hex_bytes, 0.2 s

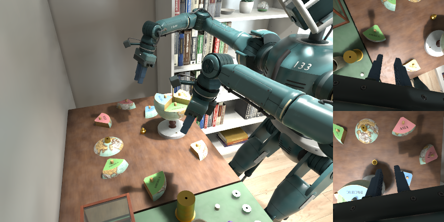R -121 387 872, -30 94 -16, -50 -1 87, 26. L 56 390 533, -32 94 10, 28 -1 96, 26. Base. Camera 616, 0 53 85, 100 1 0

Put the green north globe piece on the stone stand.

91E8EFA057FC8AE800C3E89D721A3F800800800C3B800800800
